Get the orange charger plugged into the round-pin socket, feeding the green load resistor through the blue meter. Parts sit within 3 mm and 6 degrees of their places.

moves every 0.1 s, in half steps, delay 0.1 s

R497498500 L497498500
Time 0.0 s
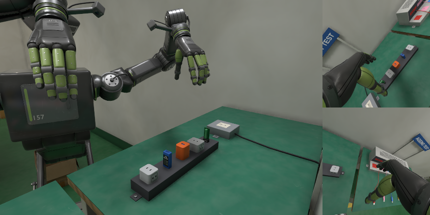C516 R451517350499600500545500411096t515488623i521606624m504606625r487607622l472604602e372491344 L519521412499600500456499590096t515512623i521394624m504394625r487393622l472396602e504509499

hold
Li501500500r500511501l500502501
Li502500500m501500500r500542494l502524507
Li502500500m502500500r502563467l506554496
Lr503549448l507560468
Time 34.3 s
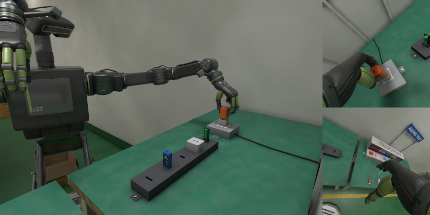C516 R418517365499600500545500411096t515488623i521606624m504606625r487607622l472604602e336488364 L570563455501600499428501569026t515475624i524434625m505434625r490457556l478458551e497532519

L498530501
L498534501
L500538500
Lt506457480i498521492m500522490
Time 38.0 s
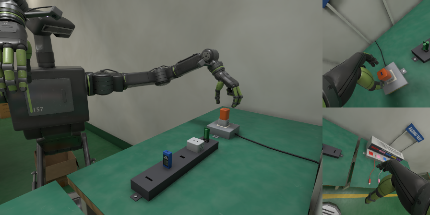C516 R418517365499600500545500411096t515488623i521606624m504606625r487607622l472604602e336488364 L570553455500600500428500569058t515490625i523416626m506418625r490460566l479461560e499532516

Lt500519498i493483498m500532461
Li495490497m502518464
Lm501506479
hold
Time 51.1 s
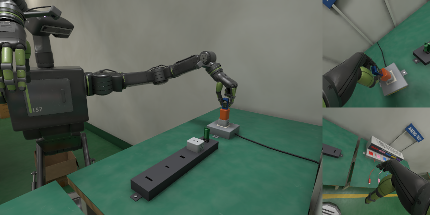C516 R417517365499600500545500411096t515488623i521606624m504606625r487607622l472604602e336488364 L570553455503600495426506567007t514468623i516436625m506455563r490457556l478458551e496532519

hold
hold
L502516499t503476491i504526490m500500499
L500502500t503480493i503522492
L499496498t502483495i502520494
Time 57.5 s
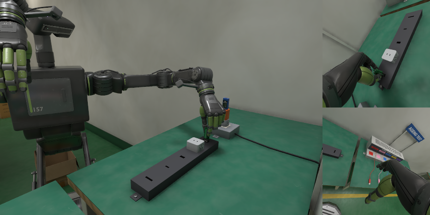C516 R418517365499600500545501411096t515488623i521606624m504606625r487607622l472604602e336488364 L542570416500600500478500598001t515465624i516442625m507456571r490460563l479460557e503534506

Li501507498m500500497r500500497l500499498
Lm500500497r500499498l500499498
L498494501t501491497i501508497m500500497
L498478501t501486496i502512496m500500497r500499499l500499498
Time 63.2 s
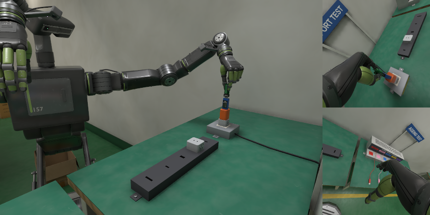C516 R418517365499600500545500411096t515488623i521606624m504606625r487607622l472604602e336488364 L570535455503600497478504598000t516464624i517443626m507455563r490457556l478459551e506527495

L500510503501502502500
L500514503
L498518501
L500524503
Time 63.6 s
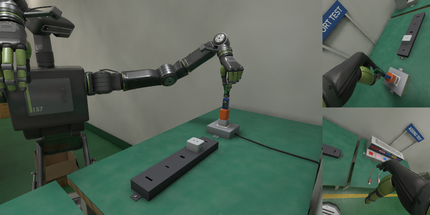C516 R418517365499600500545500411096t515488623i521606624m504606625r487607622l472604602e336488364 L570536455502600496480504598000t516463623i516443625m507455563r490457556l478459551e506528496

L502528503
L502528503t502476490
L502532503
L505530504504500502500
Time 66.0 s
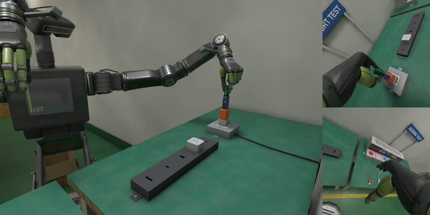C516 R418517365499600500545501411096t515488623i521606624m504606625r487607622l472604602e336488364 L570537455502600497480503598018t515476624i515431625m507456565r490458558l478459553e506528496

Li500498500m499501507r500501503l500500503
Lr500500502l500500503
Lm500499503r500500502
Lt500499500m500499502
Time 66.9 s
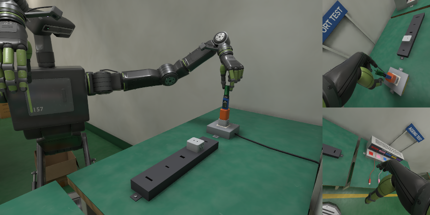C516 R418517365499600500545500411096t515488623i521606624m504606625r487607622l472604602e336488364 L570533455502600497480503598024t515480624i515426625m506456574r490459565l478459558e507525493

L460422530
L438444555e492510549
L450470553i500501500l501501501e491516557
L465488534e493510543
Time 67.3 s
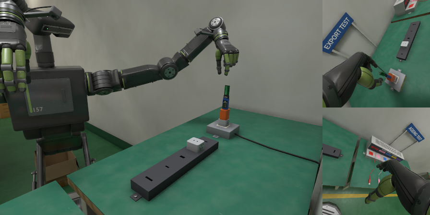C516 R418517364499600500545501411096t515488623i521606624m504606625r487607622l472604602e336488364 L563518461503600497480503598024t515480624i515426625m506456574r490460566l478460559e506519493

L475494519e493508533
L478494517e490504533
L476492518e490504530
L476492521e491506527
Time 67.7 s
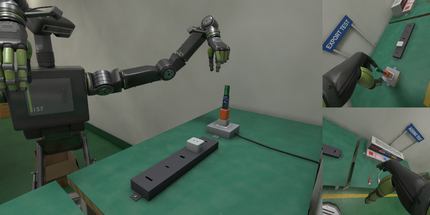C516 R418517365499600500545501411096t515488623i521606624m504606625r487607622l472604602e336488364 L557516468502600497480503598023t515480624i515426625m506456574r490460566l479461560e503521503

L477494520e491502527
L478496517e491502527
L484496509
hold
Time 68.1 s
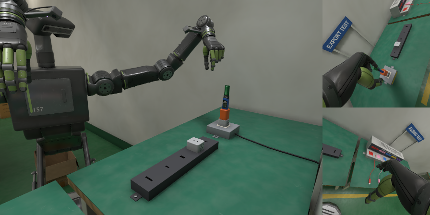C516 R418517365499600500545501411096t515488623i521606624m504606625r487607622l472604602e336488364 L553515472502600497480503598023t515480624i515426625m506456574r490460566l479461560e501522508

hold
hold
hold
hold
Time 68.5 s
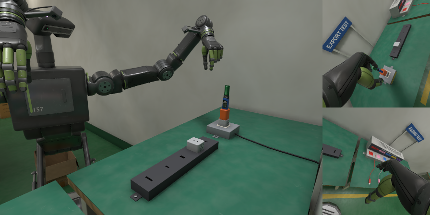C516 R418517365499600500545500411096t515488623i521606624m504606625r487607622l472604602e336488364 L552515472502600497480503598023t515480624i515426625m506456574r490460566l479461560e501522508

hold
hold
hold
hold
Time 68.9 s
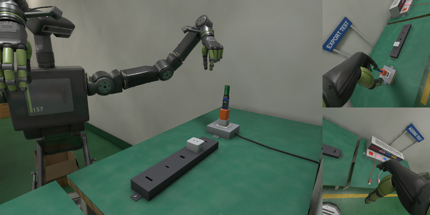C516 R418517365499600500545500411096t515488623i521606624m504606625r487607622l472604602e336488364 L552515472502600497480503598023t515480624i515426625m506456574r490460566l479461560e501522508

hold
hold
hold
hold
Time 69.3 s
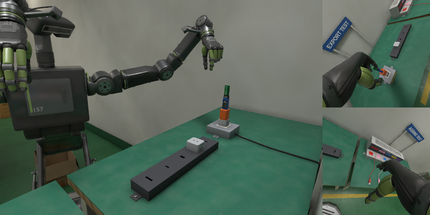C516 R418517365499600500545500411096t515488623i521606624m504606625r487607622l472604602e336488364 L552515472502600497480503598023t515480624i515426625m506456574r490460566l479461560e501522508

done
